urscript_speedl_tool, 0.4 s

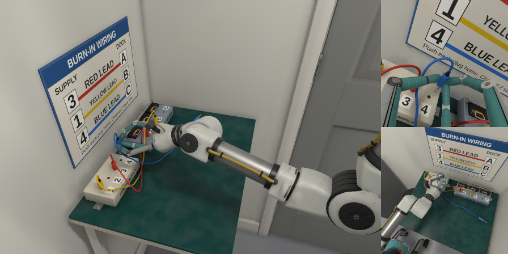R -219 560 655, -88 37 29, 32 1 95, 7, tips 0 -14 199, 4 7 197, -5 6 197. Base. Camera 669, 0 60 80, 100 0 0

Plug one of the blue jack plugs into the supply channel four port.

speedl(in_tool([-0.003, -0.002, 0.003, 0.00, 0.00, 0.00]), a=5)
rq_move(242)
set_thumb([0.000, 0.000, 0.000])
set_index([0.000, 0.000, 0.000])
set_middle([0.000, 0.000, 0.000])
set_base([0.000, 0.000, 0.000])
